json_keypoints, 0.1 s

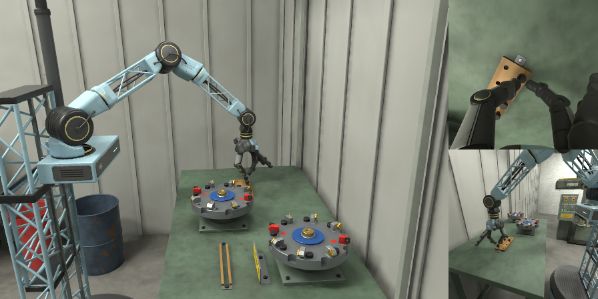R 749 374 913, 0 0 -100, 87 49 0, 8, tips 0 -17 176, 30 125 157, 0 15 178, -30 124 157. Base. Camera 631 -1371 1595, 0 95 -31, 100 -1 -3
{"arm": {"points": [748.6, 374.3, 1033.1, 736.4, 366.9, 913.1, 761.2, 380.9, 913.1], "thumb": [0.0, -16.9, 176.0], "index": [30.3, 124.6, 157.0], "middle": [0.0, 14.8, 178.1], "ring": [-30.3, 124.3, 157.0]}, "base": [0.0, 0.0, 0.000]}

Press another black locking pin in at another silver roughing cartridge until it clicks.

{"arm": {"points": [748.7, 374.6, 1023.6, 738.7, 368.3, 903.6, 759.1, 380.1, 903.6], "thumb": [0.0, -13.4, 176.0], "index": [30.3, 124.3, 156.7], "middle": [0.0, 11.3, 178.1], "ring": [-30.3, 124.4, 156.9]}}
